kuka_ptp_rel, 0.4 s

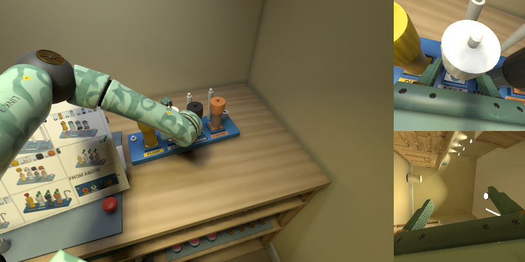R joints 6 22 -120 35 -64 107 -149, -191 -203 744, -79 54 29, 0 -47 88, 110. L joints 95 31 -124 98 68 -95 -25, 560 266 943, 56 47 -68, 63 -77 -1, 68. Torso joints 383. Base. Camera 127 27 1423, 67 23 -71, 33 -94 0

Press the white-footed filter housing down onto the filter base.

L: PTP_REL {A1 0.00, A2 0.16, A3 0.03, A4 -0.42, A5 -0.17, A6 0.54, A7 -0.66}
L: GRIP(31.9)
